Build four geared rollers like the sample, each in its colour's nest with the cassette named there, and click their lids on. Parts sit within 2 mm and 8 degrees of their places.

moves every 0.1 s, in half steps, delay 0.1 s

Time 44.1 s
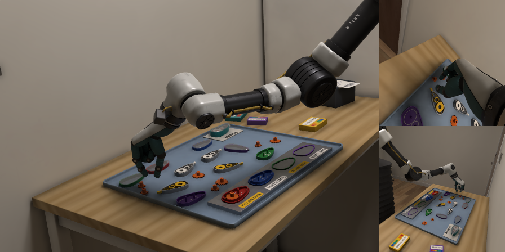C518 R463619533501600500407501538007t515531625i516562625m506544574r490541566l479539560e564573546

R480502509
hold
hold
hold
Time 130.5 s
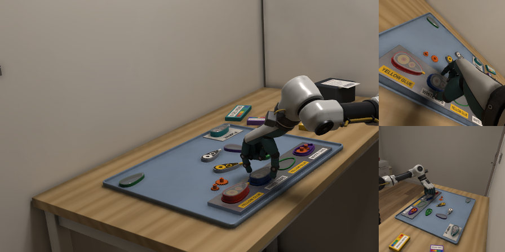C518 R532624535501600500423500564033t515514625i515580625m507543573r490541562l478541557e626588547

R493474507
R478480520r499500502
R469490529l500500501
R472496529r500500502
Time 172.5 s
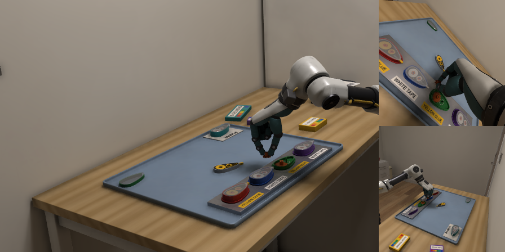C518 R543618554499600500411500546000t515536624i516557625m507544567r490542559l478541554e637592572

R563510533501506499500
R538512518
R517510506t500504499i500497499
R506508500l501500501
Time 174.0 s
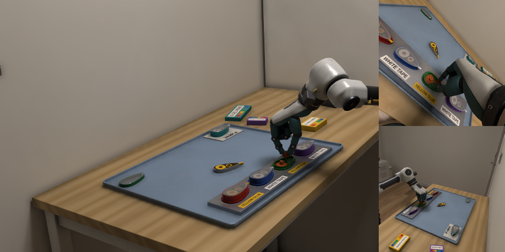C518 R552621559500600500412500548000t515536624i516557625m507544568r490542560l479541554e646592577

R503498497500490500500
R501498499500486500500
R501500499500486500500
R501502499500490500500
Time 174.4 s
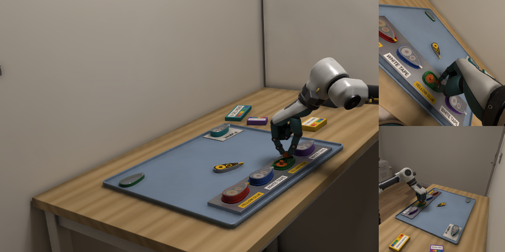C518 R552622559500600500409500541000t515536624i516557625m507544568r490542560l479541554e647592580

R501504499
R501506499
R501508499
R501508499
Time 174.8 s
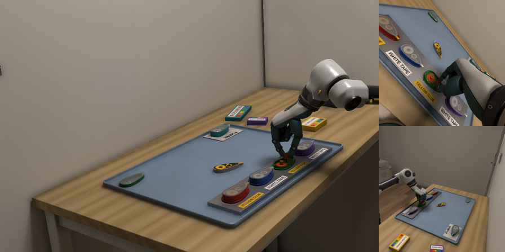C518 R552623559500600500408500539000t515536624i516557625m507544568r490542560l479541554e647591581

R501508499
R501506499
hold
hold
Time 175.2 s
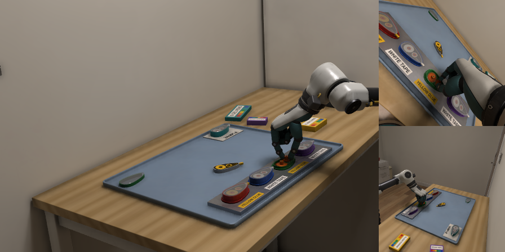C518 R552625559500600500408500539000t515537624i516558625m507544568r490542560l479541554e648592581

hold
Rt500502500i500498500
Rt500499500i500499500
Rt500498500i500502500
Rt500496500i500504500
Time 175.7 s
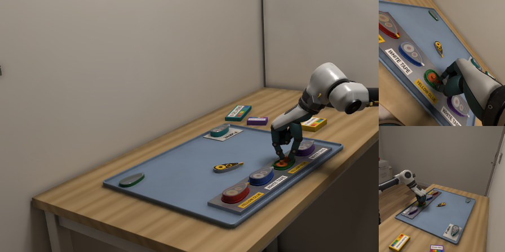C518 R552625559500600500408500539001t515535624i516558626m507544568r490542560l479541554e648592581

Rt500494500i499507500m500500502r500499501l500499501
Ri499506500r500500502l500499503
Rt500496500m500500502r500500502l500498503
Rm500500502r500500502l501499503
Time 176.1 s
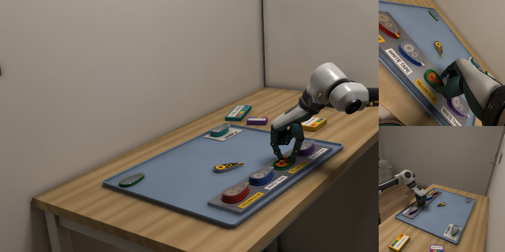C518 R552625559500600500408500539009t515530624i515564625m507544570r490541562l478540557e648592581

Rm500500502r500500502l500500502
Rm500500502r500500502
R499488499m499500502r500500502l500500501
R500474497
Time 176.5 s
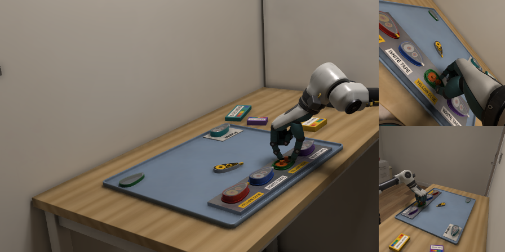C518 R552624559500600500408500539011t515529624i515565626m507544572r490541565l478539559e648591581

R490466499500506500500t500490500i500510500m500500502r500499501
R475468500500516500500r500499501
R448476499500528500500
R424484501500544500500
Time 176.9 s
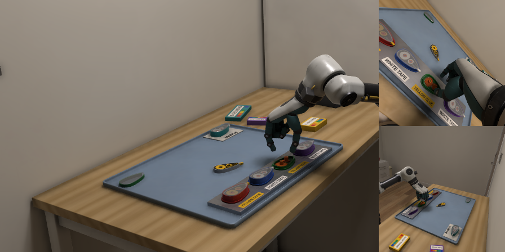C518 R547619560500600500412500548024t515520624i515574626m507544574r490540566l478539559e640591578

R402490502500556500500
R393494504503562500500
R393496504503560500500
R402498502501556501500
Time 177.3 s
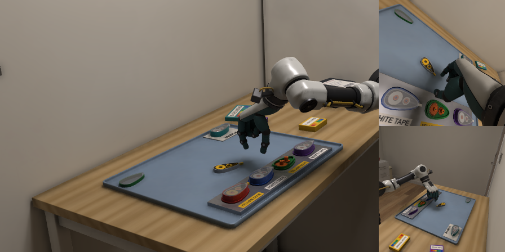C518 R526618561501600500439500579026t515519624i515575626m507544574r490540566l478539559e616586565

R418502504501550501500
R438504503500540500500
R459504502500526500500
R482502502501512501500
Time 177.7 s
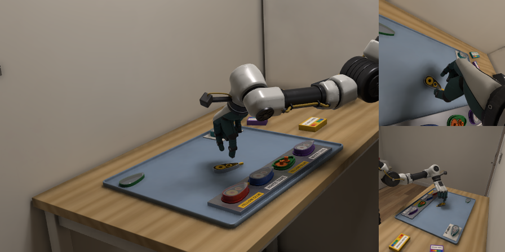C518 R511619561501600500464501593026t515519624i515575626m507544574r490540566l478539559e599576556

hold
hold
R504496499
hold
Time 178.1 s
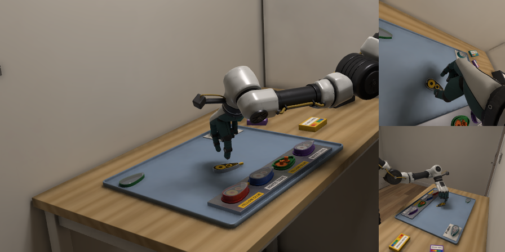C518 R511620561500600500466500594026t515519624i515575626m507544574r490540566l478539559e599575555

hold
R504496499
hold
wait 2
R521492498500494500500t500510500i500490500
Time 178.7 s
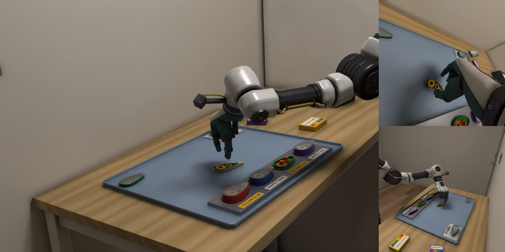C518 R511619561500600501465500594026t515519624i515575626m507544574r490540566l478539559e599575555

R541488498500486500500t500512500i500487500
R571488497500476500500t500502500i500497499
R590488496500468500500t500506499i501494498m500500498r500500498l501500499
R606492495500464500500t500503500i500497500m499500500r500500501l501500500
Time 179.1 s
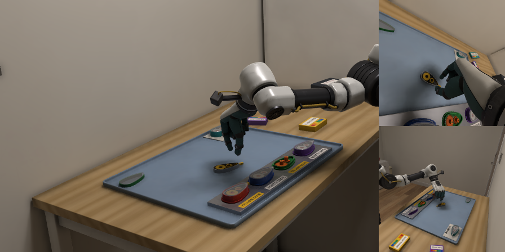C518 R523618561500600501452500587014t515527624i515566625m507544574r490540566l479539559e612584561

R610496493500462500500t500503500i500497500r500500501
R609500492499462499500t500502501i500498501m500500501r500500501l500500501
R599502493499464499500t500503499i500497499r500500499
R578504495500472500500t500501500i500499500r500500499
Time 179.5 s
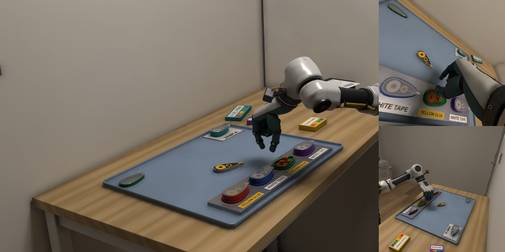C518 R545618560500600500430500572007t515531624i516562625m506544574r490540566l479539559e635592569

R554506497500480500500r501500500
R528502497r500500501
hold
R500498497
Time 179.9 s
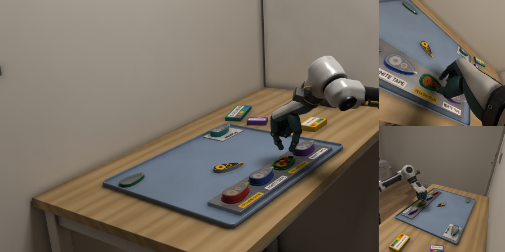C518 R552619559500600500424500565007t515531624i516562625m506544574r490540566l479539560e643593571

hold
hold
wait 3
R499498499
hold
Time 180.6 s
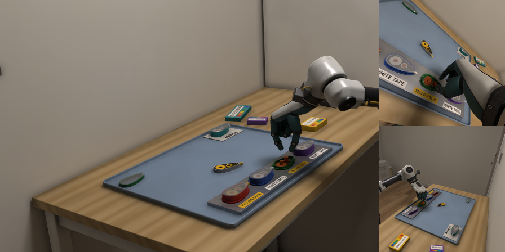C518 R552619559500600500424500566007t515531624i516562625m506544574r490540566l479539560e643593571

hold
R501498499
hold
R501502499
R501510499
R501516499
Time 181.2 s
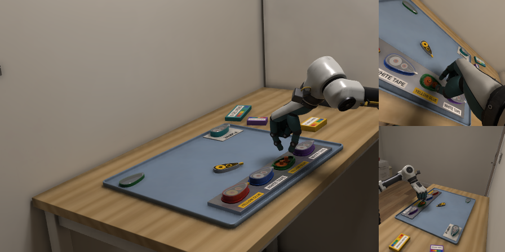C518 R552620559500600500424500566007t515531624i516562625m506544574r490540566l479539560e643593571

R501518499
R501516499
R501512499
R501508499
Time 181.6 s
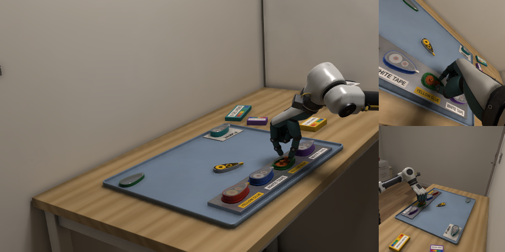C518 R552624559500600500424500566007t515531624i516562625m506544574r490540566l479539560e644593571

hold
hold
hold
Rt500505500i500496500
hold
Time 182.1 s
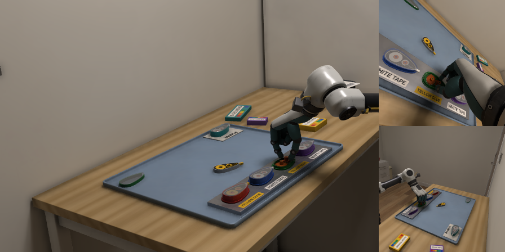C518 R552625559500600500424500566007t515531624i516562625m506544574r490540566l479539560e644593571

Ri500496500
Rt500501500i500499500
Rt500504499i501496499m500500499r500500498l500500499
Rt500505498i501495498m500500497r500500497l501500497
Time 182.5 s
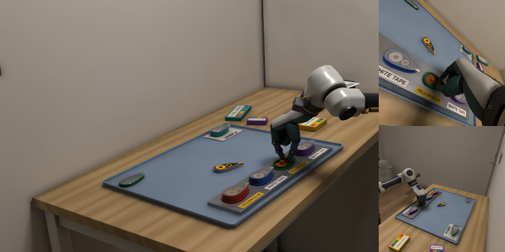C518 R552625559500600500424500566001t515535624i516559625m506544574r490540566l479539560e644593571

R499496499500494500500t500505498
R499496499500486500500m500500497r500500497l501500497
R501498499500480500500m500500497r500500497l500500498
R501498499500478500500m500500497l500500498
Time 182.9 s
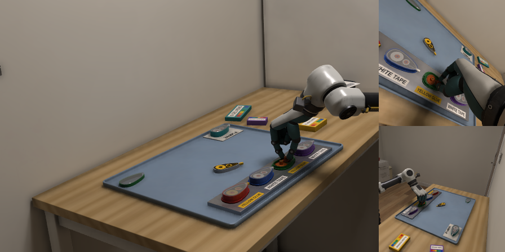C518 R552625559500600500421500561000t515536624i516557625m506544571r490540563l479539556e645593573

R501498499500480500500m500500497r500501498l500501498
R501496499500480500500
R501496499500484500500
Rt501504499m500500499r500501498l500501499
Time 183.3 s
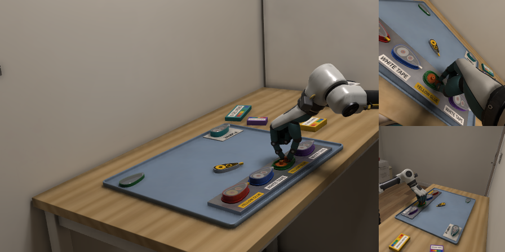C518 R552625559501600500413500549000t515536624i516557625m507544567r490541560l479540554e646592577

hold
hold
Rt500502500i500498500r500500501
Rt499500500i500501500
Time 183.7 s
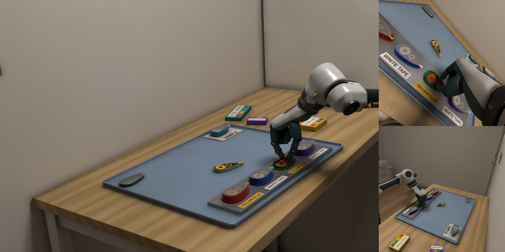C518 R552625559501600500412500547000t516536624i516557625m507544567r490541559l478541553e647592578

Rt500498500i500502500
Rt500496500i500504500
Rt500496500
Rt500496500i500503500m500500502r500499501l500499501
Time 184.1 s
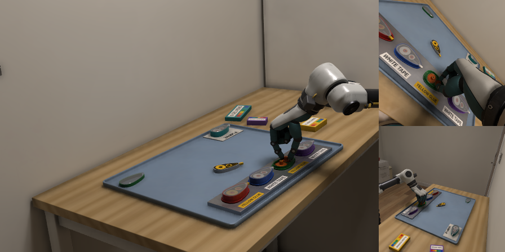C518 R552625559501600500412500547004t515533624i516560625m507544567r490541560l478541553e647592578

Rt500497500i499503500m500499503r500499503l500499504
Rt500497500i499503500m500499505r500498503l500499504
Rm500500505r500499503l500499504
Rm500500502r500500502
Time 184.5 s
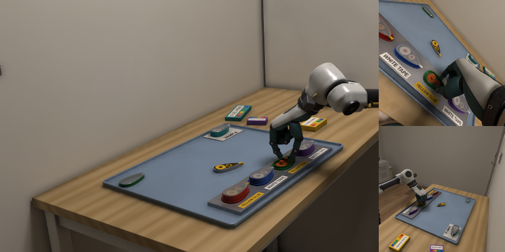C518 R552625559501600500412501547009t515530624i515564625m507543571r490540563l478540557e647592578

R500490497i500501500m500500502r500500502
R500476497l501500501
R490468499501504501500t500490500i500510500r500500502
R475468500501514501500m499500501
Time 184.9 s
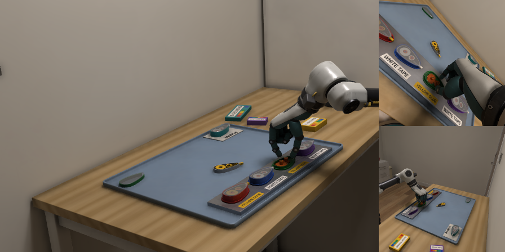C518 R552622559501600500412500547011t515529624i515565625m507543573r491539565l479539559e645592577

R451476502500526500500
R425484502500540500500
R404490504500550500500
R394494502500554500500
